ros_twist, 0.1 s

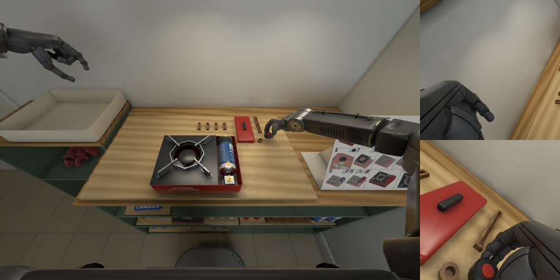R 624 -292 61, 0 14 -99, 100 3 0, 27, tips 13 18 105, 20 58 105, 5 58 106, -8 34 48, -18 34 43. L 524 359 405, 26 -16 -95, -81 50 -30, 22, tips 12 -15 105, 13 -63 106, 5 -37 62, -8 -34 55, -18 -33 50. Base. Head 0 48. Camera 133 0 564, 67 0 -74, 0 -100 0

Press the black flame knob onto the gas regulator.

right_twist: {linear: {x: -0.158, y: 0.139, z: 0.053}, angular: {x: -0.02, y: 0.09, z: 0.95}}
right_gripper: {position: 0.012}
right_thumb: {thumb_x: 0.000, thumb_y: 0.000, thumb_z: 0.000}
right_index: {index_x: 0.000, index_y: 0.000, index_z: 0.000}
right_middle: {middle_x: -0.001, middle_y: -0.014, middle_z: -0.008}
right_ring: {ring_x: 0.000, ring_y: 0.000, ring_z: 0.000}
right_little: {little_x: 0.000, little_y: 0.000, little_z: 0.000}
left_twist: {linear: {x: 0.000, y: 0.000, z: 0.000}, angular: {x: 0.00, y: 0.00, z: 0.00}}
left_gripper: {position: 0.022}
left_thumb: {thumb_x: 0.000, thumb_y: 0.000, thumb_z: 0.000}
left_index: {index_x: 0.000, index_y: 0.000, index_z: 0.000}
left_middle: {middle_x: 0.000, middle_y: 0.000, middle_z: 0.000}
left_ring: {ring_x: 0.000, ring_y: 0.000, ring_z: 0.000}
left_little: {little_x: 0.000, little_y: 0.000, little_z: 0.000}
cmd_vel: {linear: {x: 0.000, y: 0.000}, angular: {z: 0.00}}
head: {pan: 0.00, tilt: 0.00}
